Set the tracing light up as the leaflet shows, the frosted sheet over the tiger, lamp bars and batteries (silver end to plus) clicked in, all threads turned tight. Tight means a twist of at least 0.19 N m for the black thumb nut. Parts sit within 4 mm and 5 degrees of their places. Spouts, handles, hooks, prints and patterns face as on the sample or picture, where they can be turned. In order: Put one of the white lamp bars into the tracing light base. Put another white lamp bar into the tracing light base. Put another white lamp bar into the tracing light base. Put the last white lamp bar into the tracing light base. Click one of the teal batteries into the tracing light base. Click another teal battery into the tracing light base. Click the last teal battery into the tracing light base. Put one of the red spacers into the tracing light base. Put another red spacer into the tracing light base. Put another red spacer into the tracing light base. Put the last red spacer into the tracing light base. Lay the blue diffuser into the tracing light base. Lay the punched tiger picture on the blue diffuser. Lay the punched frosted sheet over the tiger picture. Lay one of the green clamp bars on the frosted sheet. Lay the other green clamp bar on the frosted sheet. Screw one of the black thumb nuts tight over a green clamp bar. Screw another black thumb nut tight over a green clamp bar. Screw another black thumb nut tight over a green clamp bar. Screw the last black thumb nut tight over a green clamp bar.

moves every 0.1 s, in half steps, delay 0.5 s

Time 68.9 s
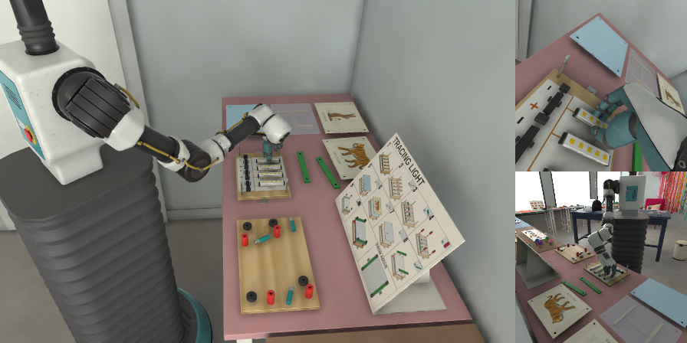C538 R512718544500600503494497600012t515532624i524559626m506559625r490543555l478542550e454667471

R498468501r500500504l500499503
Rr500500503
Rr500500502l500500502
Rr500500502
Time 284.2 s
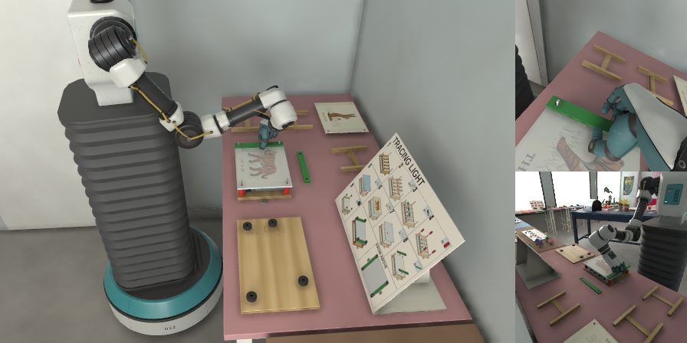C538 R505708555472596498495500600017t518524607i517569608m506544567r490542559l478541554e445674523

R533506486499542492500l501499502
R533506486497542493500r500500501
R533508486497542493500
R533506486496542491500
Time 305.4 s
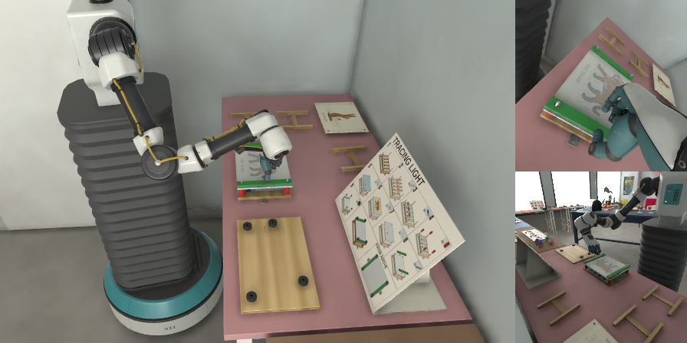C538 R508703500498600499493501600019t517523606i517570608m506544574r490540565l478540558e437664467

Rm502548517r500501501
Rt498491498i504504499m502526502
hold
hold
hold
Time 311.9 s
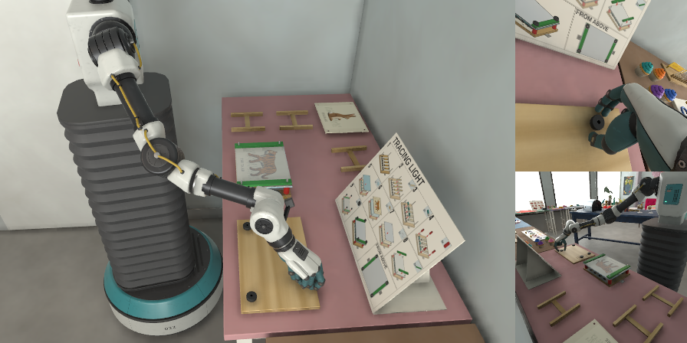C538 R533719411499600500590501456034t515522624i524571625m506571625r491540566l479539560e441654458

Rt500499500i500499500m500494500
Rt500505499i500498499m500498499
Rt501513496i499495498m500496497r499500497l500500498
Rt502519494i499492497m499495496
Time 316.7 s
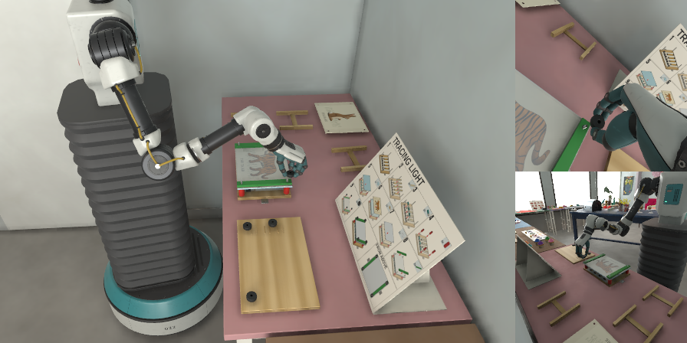C538 R528700500500600500599500517017t515530624i524563625m507562625r490543556l478542551e429677485

R499508503
R499506503
R499506503
Rt503517495m499491496
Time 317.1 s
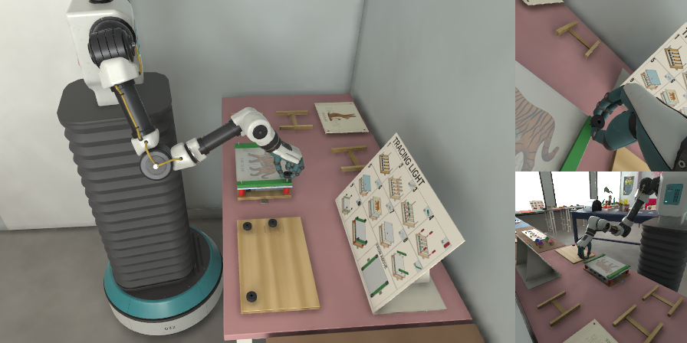C538 R526702501500600500599500517017t515530624i524563625m507562625r490543556l478542551e428678486

hold
R497498503
hold
hold
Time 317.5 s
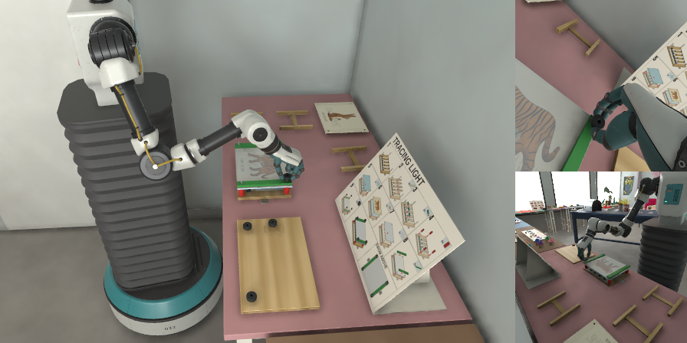C538 R526704501500600500599500517017t515530624i524563625m507563625r490543556l478542551e427678486

R497496503500518500500t503519494i498489497m500490496
R499496503500542500500t503520494
R499498503500574500500
R499498503500600500500t503520493i498489496
R499496503498616501500
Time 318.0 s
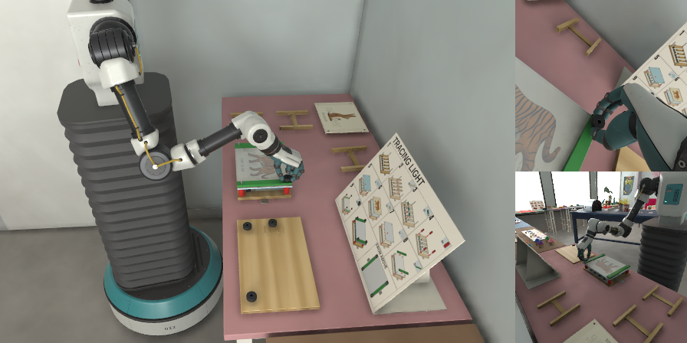C538 R526705501500600500599500517017t515530624i524563625m506562625r490543556l478542551e427679487

R499498503498620501500
R500496504497624499500
R499496503497622499500
R499496503498610501500
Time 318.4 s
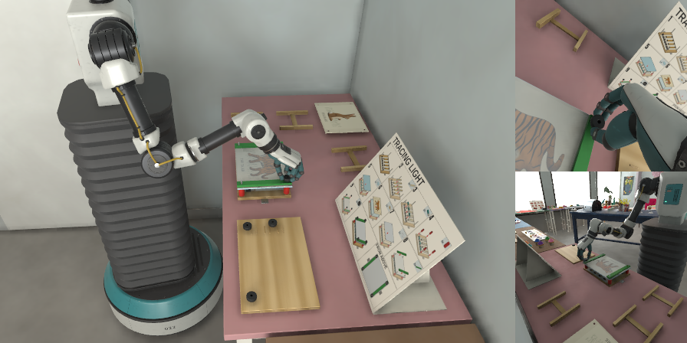C538 R526705501500600501599500483017t515531624i524563625m506562625r490543556l478542551e427682500

R499496503498590501500
R499496503498566501500
R499494503500546500500
R499494503500524500500
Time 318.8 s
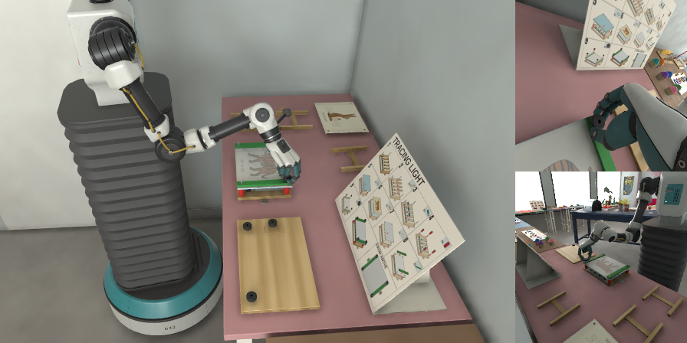C538 R526705501500600500556500417017t515531624i524563625m506562625r490543556l478542551e437679518

hold
hold
R476496490500496500500t502516495i499491497m500492496
R462496477500494500500t501506499i499496499m500497499
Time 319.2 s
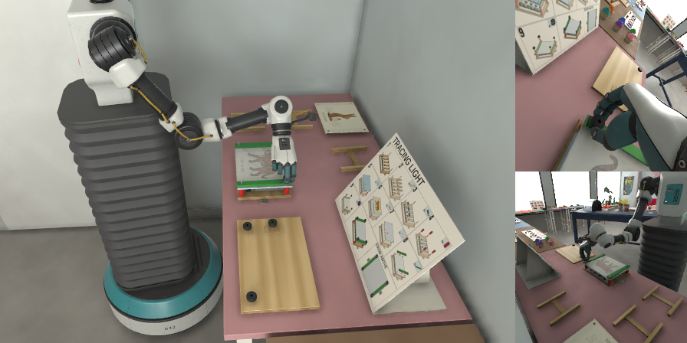C538 R527705501500600500504500400017t515531624i524563625m506562625r490543556l478542551e448673523

R489496472500492500500t499500500i500501500m500502501
R529496477498492501500t496500499i499504500m500508502
R556496505499490498500t500500499m500507501
R549498534499490498500i500503500
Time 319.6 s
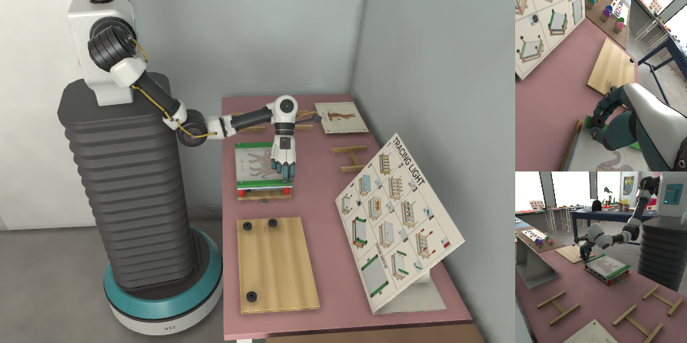C538 R527705501500600500497500400017t515531624i524563625m506562625r490543556l478542551e448673522

R507498543500490500500t507508499
R463498537498490501500t502503500m500502500r500499502l500499501
R432496509498492501500i500501500l500500503
R429498486500492500500m499494498
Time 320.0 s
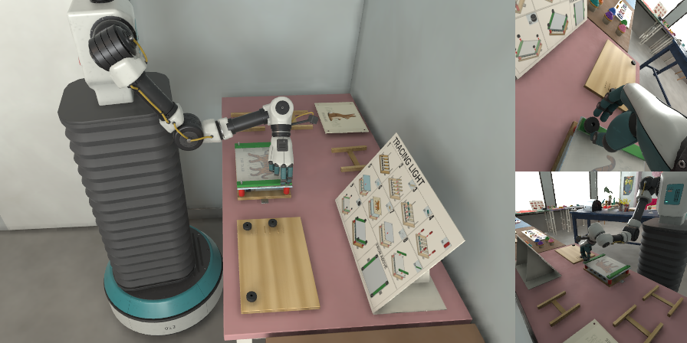C538 R527705498499600500503500400029t508520625i524564625m506564625r490543556l478542551e449672520

R463500463501492502500m499491498r500500502l500500502
R510498457500490500500i499493499m500498500
R555498475500490500500t500499500i500498500r500499504l500500501
R568498507500490500500r500499504l501498503
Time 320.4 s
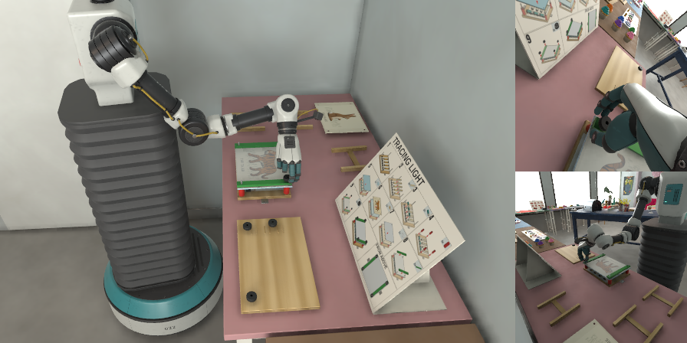C538 R530705504500600500509500400027t515527624i524566625m507573627r490543556l478542551e448672524

R548498538500490500500t506503500i500501500r500499504
R512498551499492498500t511509500l501498503
R463500537500492500500t504505499r500500502
R433494506499492498500t500501500r500500502l501500502
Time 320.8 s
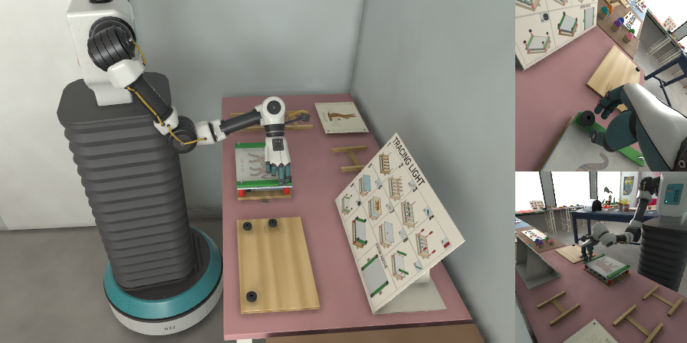C538 R524705498500600500516500401026t514526624i524567625m506566625r490542559l477541554e443676519

R433498474500490500500
R459498454501490502500m499491497
R508498462501490502500i498493499m500497499
R551496481500492500500m500499500
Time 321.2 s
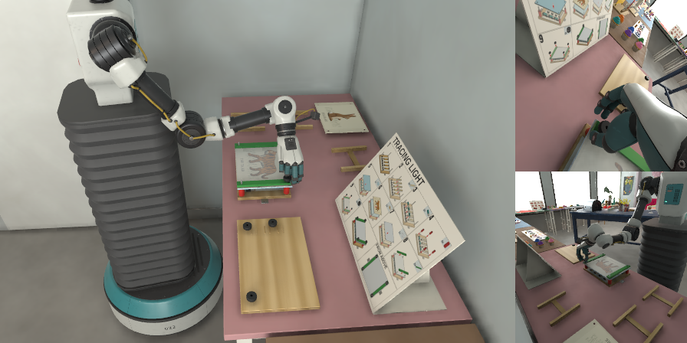C538 R531706504500600500522500402027t516526624i524567625m506569626r490541563l478539558e445674524

R563498517500492500500i500499500m500501500r500499501
R554496541499490498500m500501500
R514498549499490498500t510509499i500501500m500501500
R468498537500490500500t505506499
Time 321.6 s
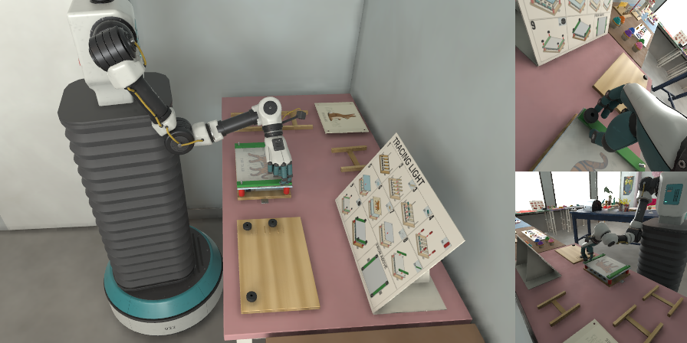C538 R521705498500600500529500404026t515526624i524568625m506567625r490541565l479539559e438679517

R433498506500492500500t501502500
R430496477500492500500t499500500
R460500456500492500500i500499500m499490498
R503500455501490502500t499499500i499492499
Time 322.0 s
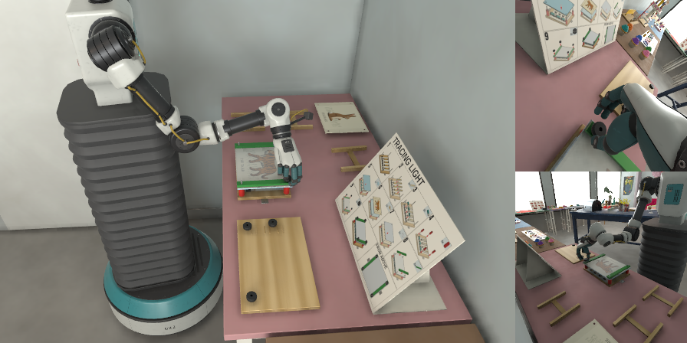C538 R531705501500600500534500406030t512522625i524567625m506567625r490540566l479539559e444675520

R549496482500490500500m500499500
R565498516500490500500i500499500
R546498548500490500500
R514496559499492498500t511507500i500501500
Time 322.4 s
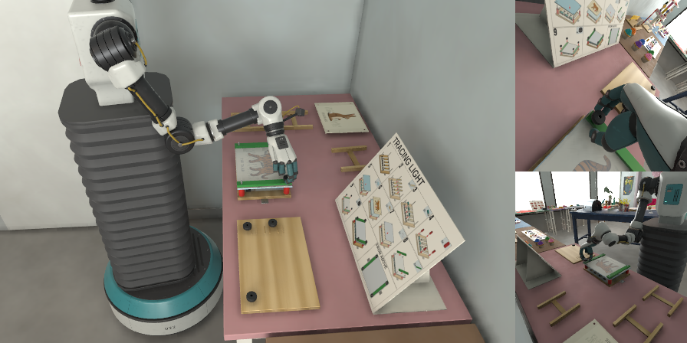C538 R524705502500600499540499408030t516527624i525574626m506571626r490540566l479539559e436679521

R470498536500492500500t507508500
R440498501500492500500t502502500
R440498464500490500500t499500500
R458500446500492500500m499490497
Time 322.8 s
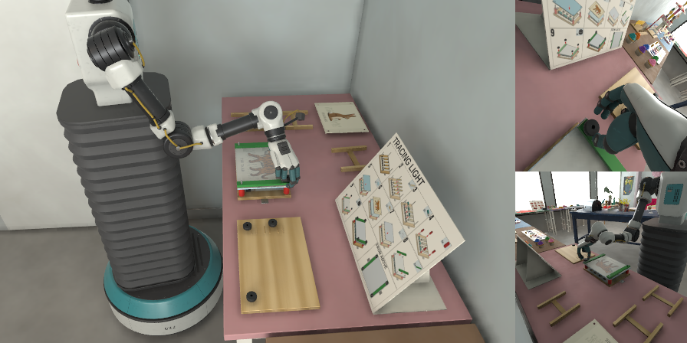C538 R529706499499600500547500412033t506518624i524566625m506567625r490540566l479539559e441677518

R500500457501492502500i498494499m499493498
R541496485500492500500i499496500m500499500
R561496522500490500500i500499500
R551498546500490500500
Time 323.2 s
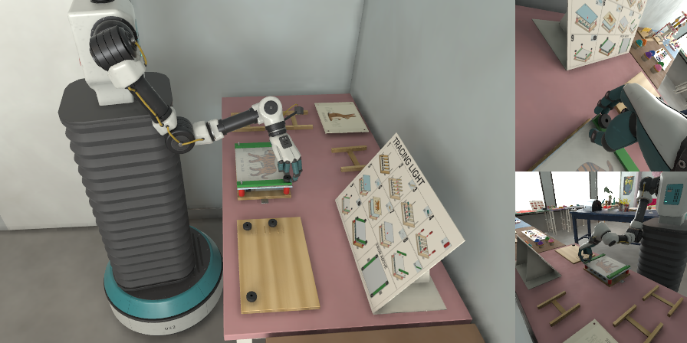C538 R527705505500600500551500414029t516527624i524567625m508576627r490540566l479539559e436679521

R514498555499490498500t509506500m500501500
R474498541499492498500t508509499
R441498503500490500500t502503500
R440494471500492500500t499500500
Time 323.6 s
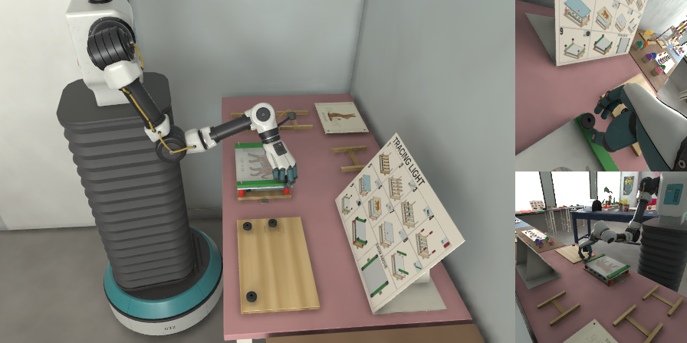C538 R525706497500600500556500417026t514526624i524567625m506566625r490540566l479539559e435680513

R471498467m499491498
R509500485t499499500m499490498
R525498503i497492499m500497500
R515498505500500500500i498494499m500501500
